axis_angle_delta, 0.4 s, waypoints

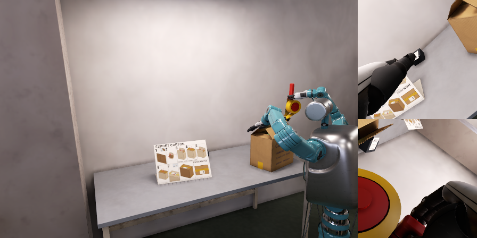R 481 -413 1330, 87 -46 -15, 47 88 0, 16, tips 16 29 124, 24 61 126, 7 60 125. L 377 246 1153, 7 -4 -100, -94 34 -8, 30, tips 56 -104 75, 27 -143 97, 4 -153 102. Base. Camera -365 1573 1607, 73 -65 -21, -67 -74 -5

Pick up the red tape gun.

right position: -0.3 0.0 -1.6; rotation: -0.67 -0.74 -0.05 0.7; gripper: 0.1; thumb: -0.1 2.5 -1.0; index: -0.2 -1.5 -0.6; middle: -0.1 -1.0 -0.4
left position: -0.2 0.1 -1.7; rotation: 0.09 -1.00 -0.01 0.5; thumb: 0.0 0.0 0.0; index: 0.0 0.0 0.0; middle: 0.0 0.0 0.0
base: 0.0 0.0 0.0
